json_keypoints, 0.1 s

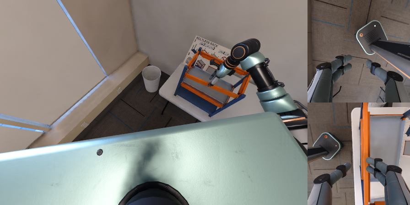R 434 -420 405, 7 4 -100, 73 -68 2, 35, tips 0 -27 146, 12 25 147, -12 25 147. L 125 242 208, -3 -7 -100, -59 -81 8, 32, tips 0 25 145, 12 -24 147, -12 -24 146. Base. Camera 111 -11 928, 41 -6 -91, -15 -99 0
{"right": {"points": [424.8, -425.1, 524.9, 413.6, -401.3, 404.6, 453.5, -438.5, 405.9], "thumb": [0.0, -26.6, 145.6], "index": [11.5, 25.0, 146.8], "middle": [-11.5, 25.1, 146.9]}, "left": {"points": [128.2, 250.3, 327.5, 109.3, 220.8, 209.8, 139.8, 262.9, 205.9], "thumb": [0.0, 25.2, 145.5], "index": [11.5, -24.1, 146.9], "middle": [-11.5, -23.8, 146.3]}, "base": [0.0, 0.0, 0.000]}

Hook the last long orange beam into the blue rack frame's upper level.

{"right": {"points": [433.2, -431.4, 520.2, 418.2, -408.5, 400.0, 458.7, -447.1, 400.6], "thumb": [0.0, -26.9, 145.5], "index": [11.5, 25.3, 146.7], "middle": [-11.5, 25.5, 146.8]}, "left": {"points": [128.0, 250.6, 327.4, 109.1, 220.9, 209.8, 139.6, 263.0, 205.8], "thumb": [0.0, 25.3, 145.4], "index": [11.5, -23.4, 146.9], "middle": [-11.5, -23.9, 146.3]}, "base": [-0.1, 0.2, 0.000]}
